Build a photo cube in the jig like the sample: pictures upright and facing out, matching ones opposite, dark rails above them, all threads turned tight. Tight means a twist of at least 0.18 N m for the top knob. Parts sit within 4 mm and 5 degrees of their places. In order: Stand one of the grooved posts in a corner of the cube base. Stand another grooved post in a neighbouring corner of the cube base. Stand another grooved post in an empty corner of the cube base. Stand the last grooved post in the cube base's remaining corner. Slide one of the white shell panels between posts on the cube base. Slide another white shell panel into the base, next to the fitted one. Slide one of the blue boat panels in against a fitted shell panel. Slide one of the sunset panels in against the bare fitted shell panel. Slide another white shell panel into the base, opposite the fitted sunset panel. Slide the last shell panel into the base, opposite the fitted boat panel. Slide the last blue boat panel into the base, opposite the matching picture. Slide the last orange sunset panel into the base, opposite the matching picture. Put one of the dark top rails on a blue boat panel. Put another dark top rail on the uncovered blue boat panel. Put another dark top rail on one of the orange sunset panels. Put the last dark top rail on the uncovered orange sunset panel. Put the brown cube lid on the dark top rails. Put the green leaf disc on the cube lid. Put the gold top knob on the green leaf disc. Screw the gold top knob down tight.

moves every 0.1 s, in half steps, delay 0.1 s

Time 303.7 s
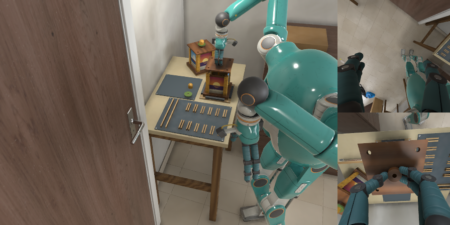C541 R556723608500600500470500404022t500480645i512519646m488519646e623633623 L543670396500600500483500598126t500575645i512426647m488426647e604645368

R500530500
R500522500
R500518500
R500514500
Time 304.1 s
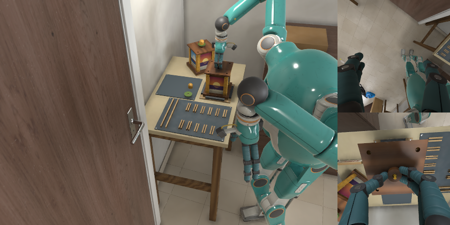C541 R556729608500600500471500404022t500480645i512519646m488519646e620633624 L543670396500600500483500598126t500575645i512426647m488426647e604645368

R500508500
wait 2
Rt500516494i500488496m500487496
Rt500505499i500496499m500496499
Rt500499500i500501500m500501500
Rt500498500i500502500m500502500
R500502500t500497500i500503500m500503500
Rt500496500i500504500m500504500
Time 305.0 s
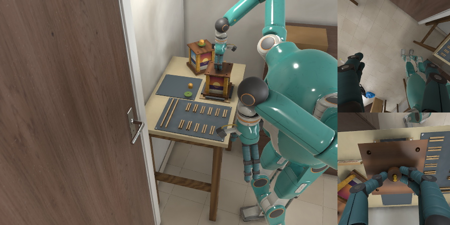C541 R556731608500600500470500404026t500477645i512521647m488521647e618633624 L543670396500600500483500598126t500575645i512426647m488426647e604645368

Rt500487500i500514500m500514500
Rt500483500i500515500m500517500
Rt500483499i500515499m500517499
Rt500488499i500510499m500513499
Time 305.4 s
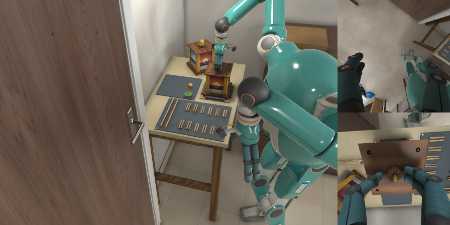C541 R556731608500600500470500404055t500462645i512534646m488535646e618633624 L543670396500600500483500598126t500575645i512426647m488426647e604645368

R500498500t500499500i500507500m500509499
R500480498t500504501i500500501m500501500
R498460498t500506501i500497501m500495501
R494448497i500495501m500493501e523500496
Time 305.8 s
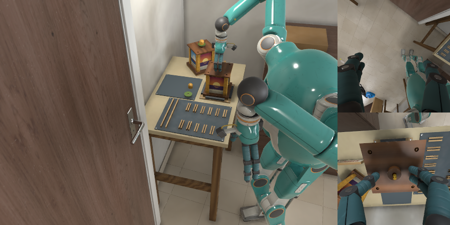C541 R556727608500600500471500404061t500462645i512538647m488541646e621633623 L543670396500600500483500598126t500575645i512426647m488426647e604645368

R487448493500498500500i500497500
R465460483500486500500i500498500
R442476473500472500500
R418498462500454498500m500499500
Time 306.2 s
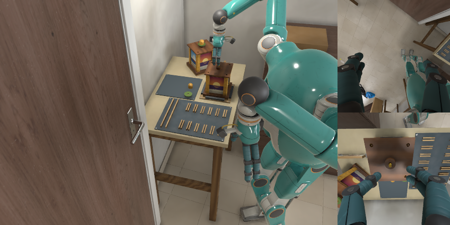C541 R551718605500600500477500403055t500463646i512535647m488536647e620634624 L544670396500600500483500598126t500575645i512426647m488426647e604645368

R405518456500440498500
R402536457498432500500
R410550469498428500500
R423564486500426500500
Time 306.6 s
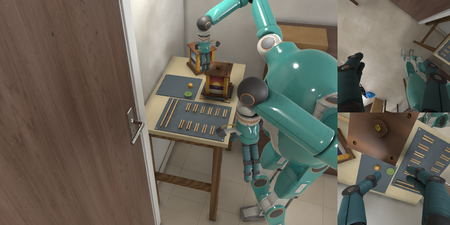C541 R529725596502600499529498404055t500463646i512535647m488535647e592647631 L543670396500600500483500598126t500575645i512426647m488426647e604645368

R435578498500426502500
R447592510500428502500
R456602520500430502500
R465606522500438502500
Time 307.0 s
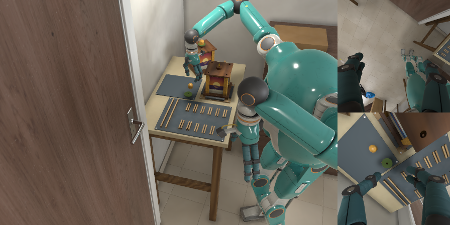C541 R518741597502600499569498428054t500464646i512535647m488535647e580656631 L543670396500600500483500598126t500575645i512426647m488426647e604645368

R474602520500448502500e460546495
R484584511500468500500
R491558504500486502500
R497530504
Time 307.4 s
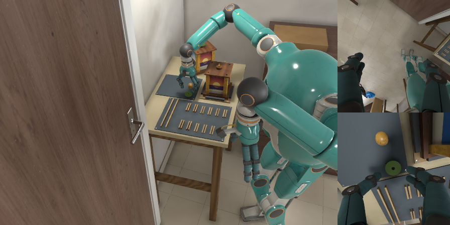C541 R513761600503600499588497453054t500464646i512535647m488535647e571666630 L543670396500600500483500598126t500575645i512426647m488426647e604646368

R502512502
hold
hold
hold
hold
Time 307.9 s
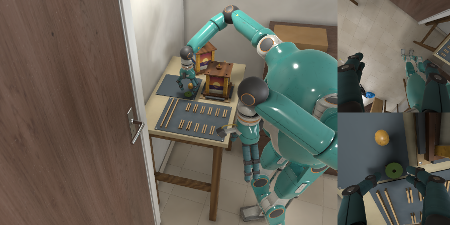C541 R513763600502600499589498454054t500464646i512535647m488535647e570668630 L543670396500600500483500598126t500575645i512426647m488426647e604646368

hold
R500514500
R500526498
R500530498
R500526500
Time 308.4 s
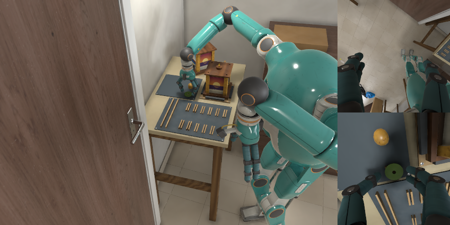C541 R513766600502600499589498454054t500464646i512535647m488535647e570670630 L543670396500600500483500598126t500575645i512426647m488426647e604646368

R500516500
hold
hold
Rt500504500i500496500m500496500
Rt500505500i500495500m500495500
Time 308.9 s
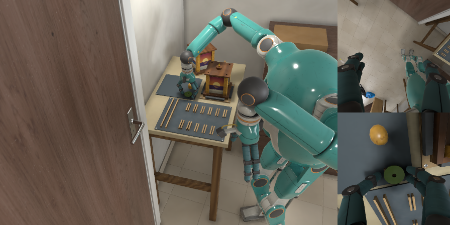C541 R513770600502600499589498454054t500464646i512535647m488535647e569672630 L543670396500600500483500598126t500575645i512426647m488426647e604646368

Rt500505500i500495500m500495500
Rt500505500i500495500m500495500
Rt500505500i500494500m500495500
Rt500505500i500494500m500495500
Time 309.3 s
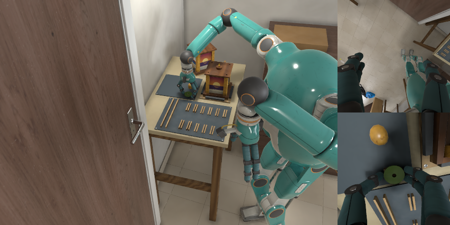C541 R513770600502600499589498454043t500469646i512529647m488530647e569672630 L543670396500600500483500598126t500575645i512426647m488426647e604646368

Rt500505500i500494500m500495500
Rt500502500i500499500m500499500
Rt500506499i500496499m500496499
Rt500510497i500493498m500493498
Rt500512496i500491497m500491497
hold
Rt500512497i500491498m500490498
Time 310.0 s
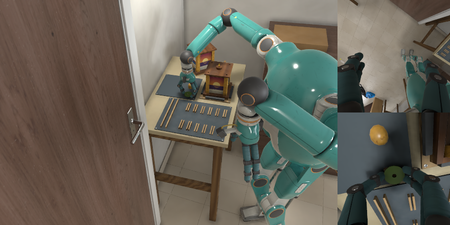C541 R513770600502600499589498454036t500473645i512525647m488527647e569672630 L543670396500600500483500598126t500575645i512426647m488426647e604646368

hold
hold
R500476500
R500446500500498500500
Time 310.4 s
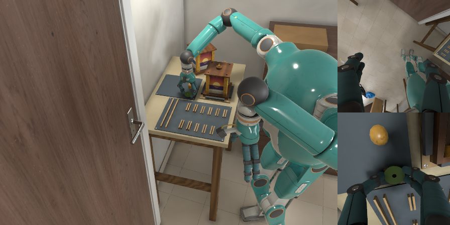C541 R513769600502600499589498454036t500473646i512525647m488527647e569672630 L543670396500600500483500598126t500575645i512426647m488426647e604646368

R504412503500488500500
R509390506500474498500
R514376511500460500500
R522376514500450500500
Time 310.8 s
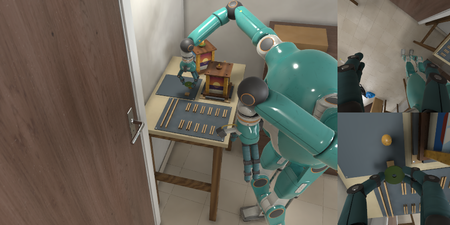C541 R514749601502600499594498466036t500473646i512525647m488527647e574663631 L543670396500600500483500598126t500575645i512426647m488426647e604646368

R536382515500444498500
R552392514500440498500
R578412509500438500500
R603432503500438500500e603440491
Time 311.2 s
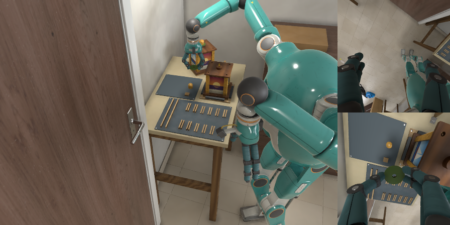C541 R523725604502600500600498508036t500473646i512525647m488527647e587650631 L543670396500600500483500598126t500575645i512426647m488426647e604646368

R619456496500440498500e617448485
R625476493498444498500e620456478
R613500493498456498500e607468471
R593516493500468498500e586478474
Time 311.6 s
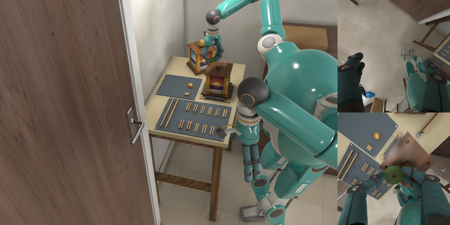C541 R548716603502600501588498548036t500473646i512525647m488527647e612638628 L544670396500600500483500598126t500575645i512426647m488426647e604645368

R558534495500482498500
R527538499
R510528500
hold
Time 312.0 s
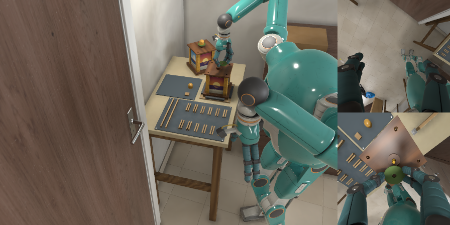C541 R559723602502600502582497558036t500473646i512525647m488527647e623635624 L543670396500600500483500598126t500575645i512426647m488426647e604645368

R500502500
hold
hold
hold
hold
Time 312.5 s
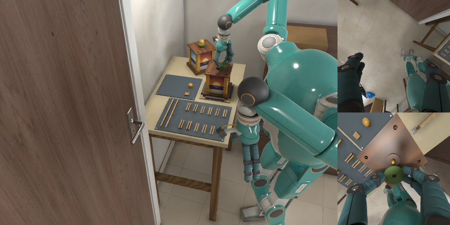C541 R559723602502600501582497557036t500473646i512525647m488527647e623635624 L543670396500600500483500598126t500575645i512426647m488426647e604645368

R492500511
R484502521
R479504527
R481504525
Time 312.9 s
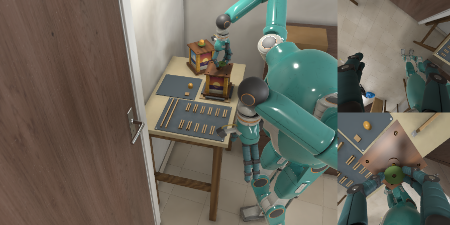C541 R557724605502600501582497557036t500473646i512525647m488527647e622635625 L544670396500600500483500598126t500575645i512426647m488426647e604645368

R489506514
R497508506
R500512500
R500514500
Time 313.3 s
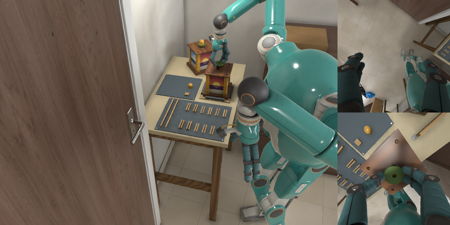C541 R555726608502600501582497557036t500473646i512525647m488527647e619636625 L543670396500600500483500598126t500575645i512426647m488426647e604645368

R500518500
R500518500
R500512500
hold
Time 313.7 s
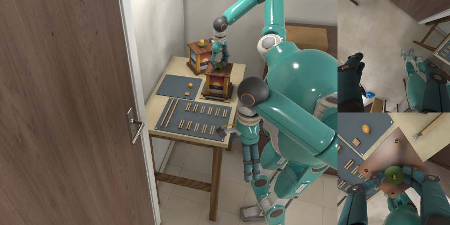C541 R555729608502600501582497557035t500473646i512525647m488527647e618636626 L543670396500600500483500598126t500575645i512426647m488426647e604645368

R500502500
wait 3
Rt500506499i500496499m500495499
Rt500501500i500499500m500499500
Rt500499500i500502500m500502500
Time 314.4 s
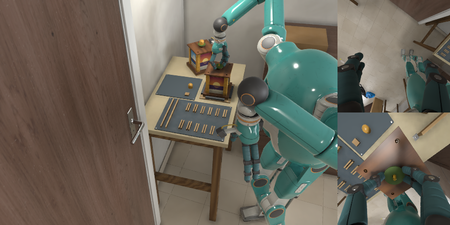C541 R555729608502600502582497557036t500473646i512525647m488527647e618636626 L543670396500600500483500598126t500575645i512426647m488426647e604645368

Rt500497500i500503500m500503500
Rt500496500i500504500m500504500
Rt500496500i500505500m500504500
Rm500502500
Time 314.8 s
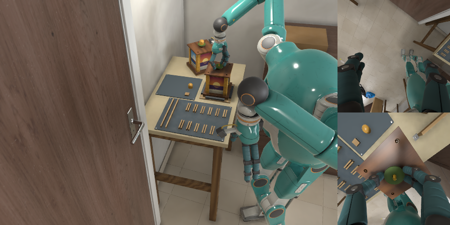C541 R555729608502600502582497557041t500470646i512528647m488530647e618636626 L543670396500600500483500598126t500575645i512426647m488426647e604645368

hold
hold
hold
R500488500
R500468500
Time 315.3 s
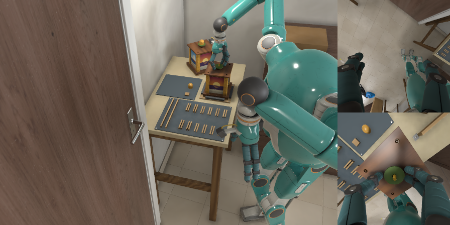C541 R555729608502600502582497557047t500467646i512531647m488532647e618636626 L543670396500600500483500598126t500575645i512426647m488426647e604645368

R496454501500498500500e519502497
R487448504e512506500
R467454512498490500500
R437470521498478500500
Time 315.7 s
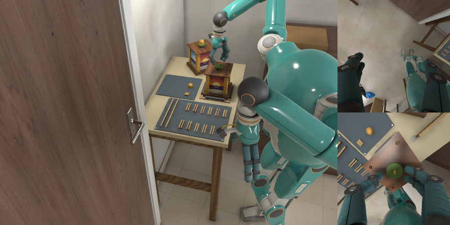C541 R553719608502600502581498559047t500467646i512532647m488532647e620636626 L544670396500600500483500598126t500575645i512426647m488426647e604646368

R414494526498464500500
R401520530500454500500
R403550529500444500500
R416578523500436502500
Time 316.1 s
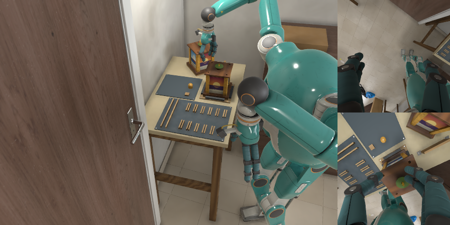C541 R537718613502600501565498576047t500467646i512532647m488532647e607641630 L543670396500600500483500598126t500575645i512426647m488426647e604645368

R432600518499432504500
R447614512499432504500
R459620511500438502500
R470620509500446502500
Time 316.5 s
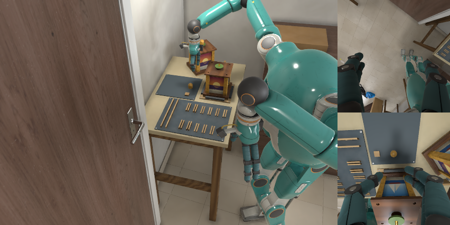C541 R522738617501600500522500598047t500467646i512532647m488532647e589651632 L543670396500600500483500598126t500575645i512426647m488426647e604645368

R481604505501460504500
R491580502502480502500
R498550502500494502500
R500524500500498502500
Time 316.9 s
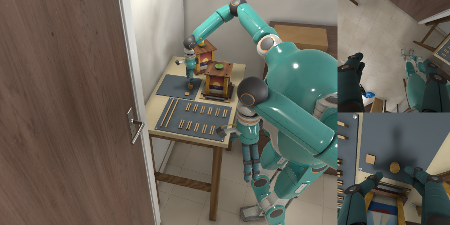C541 R517760619501600500493500600047t500467646i512532647m488532647e578660632 L543670396500600500483500598126t500575645i512426647m488426647e604645368

hold
hold
R500500500
hold
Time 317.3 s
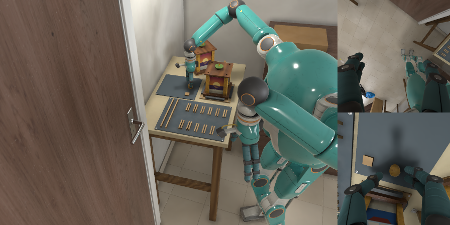C541 R517763619500600500492500600047t500467646i512532647m488532647e577662632 L543670396500600500483500598126t500575645i512426647m488426647e604645368

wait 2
R500512500500492500500t500502499i500499499m500498499
R500524502500486500500t500505499i500496499m500496499
R500530502500488500500t500504500i500496500m500496500
R500528502t500503500i500498500m500498500
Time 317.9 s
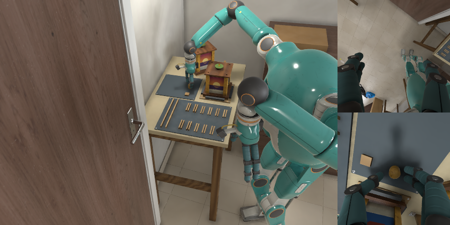C541 R517766619500600500486500599042t500470645i512530646m488529646e576663632 L543670396500600500483500598126t500575645i512426647m488426647e604645368

Rt500506498i500495499m500495499
R502506500t500502500i500499500m500499500
Rt500505499i500496499m500496499
Rt500500501i500500501m500500501
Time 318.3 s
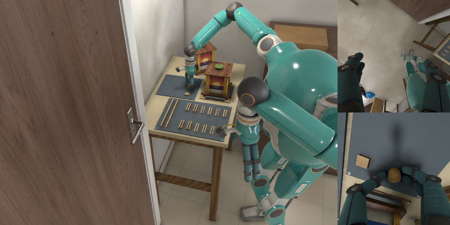C541 R517770619500600500485500599033t500475645i512526646m488526646e575665632 L543670396500600500483500598126t500575645i512426647m488426647e604645368

Rt500502501i500497501m500497501
Rt500503501i500497501m500496501
Rt500504500i500495500m500495500
Rt500505500i500495500m500494500
Rt500505500i500495500m500494500
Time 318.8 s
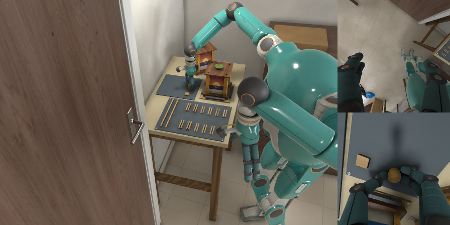C541 R517770619500600500485500599027t500478645i512522647m488522647e575665632 L543670396500600500483500598126t500575645i512426647m488426647e604645368

Rt500505500i500495500m500495500
Rt500499500i500495500m500499500
Rt500502499i500498499m500498499
Rt500507497i500496498m500495498
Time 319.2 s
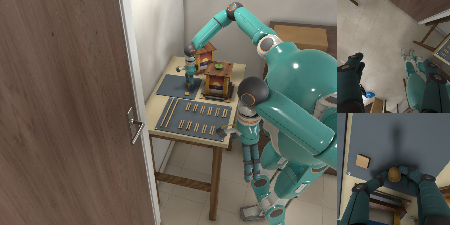C541 R517770619500600500485500599021t500480646i512518647m488518647e575665632 L543670396500600500483500598126t500575645i512426647m488426647e604645368

Rt500512496i500495497m500493497
Rt500509497i500495498m500495498
Rt500507498
Rm500495499
hold
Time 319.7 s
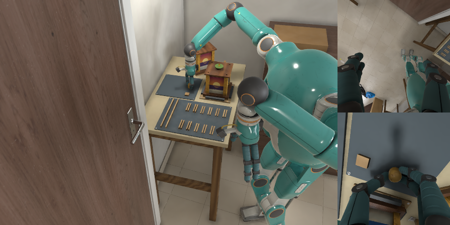C541 R517770619500600500485500599018t500483645i512519646m488517646e575665632 L543670396500600500483500598126t500575645i512426647m488426647e604645368

hold
R500476500
R500448500500496500500
R504418499502484500500
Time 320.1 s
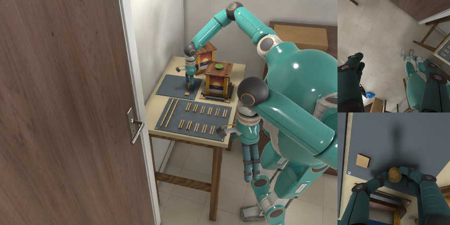C541 R517768619500600500485500599018t500483645i512519646m488517647e576664632 L543670396500600500483500598126t500575645i512426647m488426647e604646368

R513400498500468500500
R521386498500450500500
R529384495500434500500t500507497i500493498m500494498
R540390495500426500500t500509497m500493498e567454498
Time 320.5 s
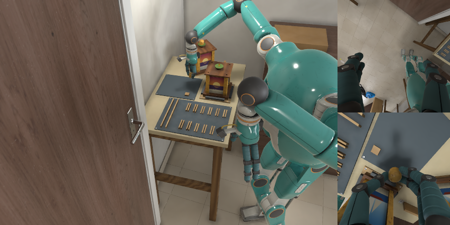C541 R520747619499600500463500593018t500483645i512519646m488517647e585654632 L543670396500600500483500598126t500575645i512426647m488426647e604645368

R548398495500424500500t500510496i500492497m500492497e572462497
R558408493500424500500i500492498e578466494
R571418491502424500500e585468490
R586438486502428500500
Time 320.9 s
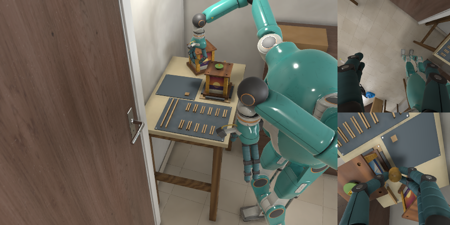C541 R530725617498600500420499559018t500483645i512518646m488517646e601644631 L543670396500600500483500598126t500575645i512426647m488426647e604645368

R597462484500434500500
R595490483500448498500
R580510485500462498500
R552528492500478498500
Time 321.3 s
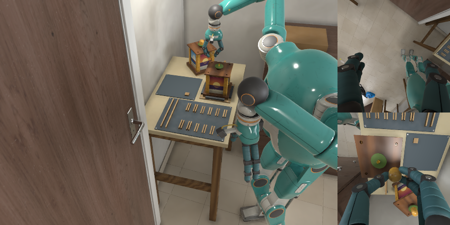C541 R551716613498600500401498513017t500483645i512519646m488517646e625638625 L544670396500600500483500598126t500575645i512426647m488426647e604645368

R525534497500490500500
R508524500
R502510500
hold
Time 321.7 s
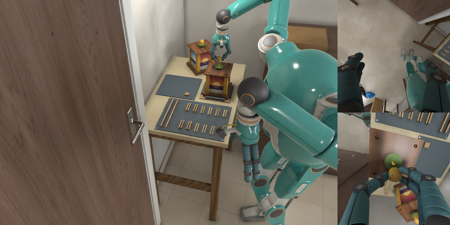C541 R556721613498600500400498505017t500483645i512519646m488517646e627638625 L543670396500600500483500598126t500575645i512426647m488426647e604645368

hold
hold
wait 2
R500500490498502500500
R501502482498504502500
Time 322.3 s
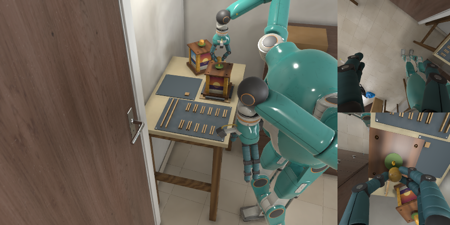C541 R556722612498600500400498505017t500483645i512519646m488517646e627638625 L543670396500600500483500598126t500575645i512426647m488426647e604645368

R502502478497504504500
R502502480e504506503
R500504488
R501510496
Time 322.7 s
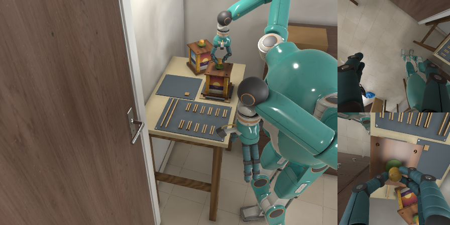C541 R557722608496600499400496508017t500483645i512519646m488517646e628638625 L543670396500600500483500598126t500575645i512426647m488426647e604645368

R500512500
R500512500
hold
R500502500
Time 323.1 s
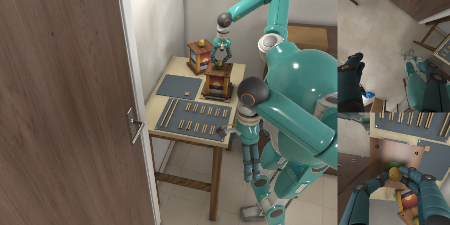C541 R557724608496600499400496508017t500483645i512519646m488517646e627639625 L543670396500600500483500598126t500575645i512426647m488426647e604645368

hold
hold
R500506500
R500508500500506500500
R500506498500534500500
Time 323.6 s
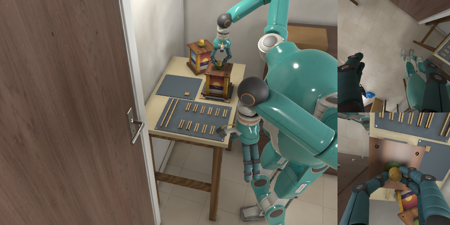C541 R557725608496600499400496508017t500483645i512519646m488517646e626639625 L543670396500600500483500598126t500575645i512426647m488426647e604645368

R500504498500568500500
R500504498500592500500e495488495
R500504498500604500500t500508497i500491497m500493498
R499504496500610500500
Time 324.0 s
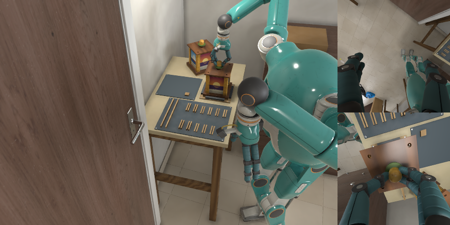C541 R557725607496600501417496556017t500483645i512518646m488517646e625637625 L543670396500600500483500598126t500575645i512426647m488426647e604645368

R498504498500612500500e484488497
R498504498500612500500
R498504498500612500500
R498504498500612500500
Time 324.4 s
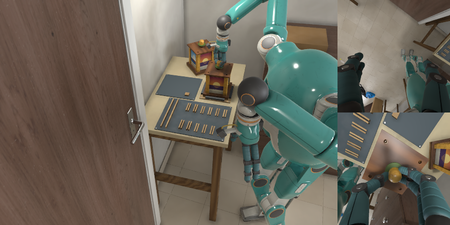C541 R556725607498600504484495599017t500483645i512518646m488516646e622634624 L543670396500600500483500598126t500575645i512426647m488426647e604645368

R498504500500612500500e482494501
R496504499500612500500
R496504499500612500500
R498504500498612500500
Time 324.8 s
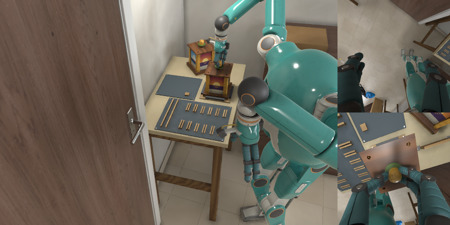C541 R556726607502600505561495579017t500483645i512518646m488516646e618632623 L544670396500600500483500598126t500575645i512426647m488426647e604645368

R498502502498612500500
R498502502500612500500e489494496
R498504502500612500500
R498504502500612500500
